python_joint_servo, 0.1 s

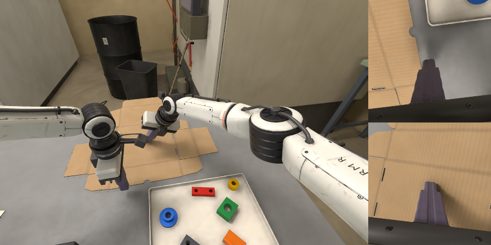R joints 79 -1 -102 34 107 -44 26, 683 43 18, 33 43 -84, 10 -90 -42, 0. L joints 99 26 -116 95 96 -67 -23, 468 116 44, 1 0 -100, -100 -3 -1, 0. Torso joints 356. Base. Head -10 40. Camera 151 -15 536, 76 -13 -64, -17 -98 0
right.servo_j([1.371, -0.013, -1.775, 0.588, 1.864, -0.761, 0.460])
right.gripper.move(0.000)
left.servo_j([1.721, 0.452, -2.028, 1.652, 1.675, -1.170, -0.396])
left.gripper.move(0.000)
torso.move(0.356)
base.move(0.000, 0.000, 0.000)
head.move(-0.175, 0.696)

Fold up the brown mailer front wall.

right.servo_j([1.347, -0.042, -1.769, 0.531, 1.872, -0.767, 0.425])
left.servo_j([1.717, 0.449, -2.026, 1.637, 1.680, -1.172, -0.407])
head.move(-0.174, 0.695)
